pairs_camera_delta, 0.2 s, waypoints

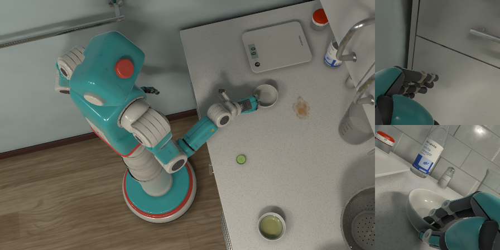R 227 -90 1368, 43 -20 88, 84 -25 -47, 2, tips 10 26 83, 16 38 83, 4 37 84, -6 26 44, -14 26 40. L -138 -99 1571, 79 58 20, -50 80 -33, 63, tips 10 8 81, 14 -69 82, 3 -70 83, -8 -70 80, -19 -69 68. Camera 2201, -7 -34 -94

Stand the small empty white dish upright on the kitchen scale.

R: position x=+0 y=+0 z=+0 grip=-2 thumb thumb_x=+2 thumb_y=+20 thumb_z=-10 index index_x=-2 index_y=-10 index_z=-4 middle middle_x=-1 middle_y=-8 middle_z=-6 ring ring_x=+0 ring_y=+0 ring_z=-2 little little_x=+0 little_y=+0 little_z=-2 | L: position x=+0 y=+0 z=+0
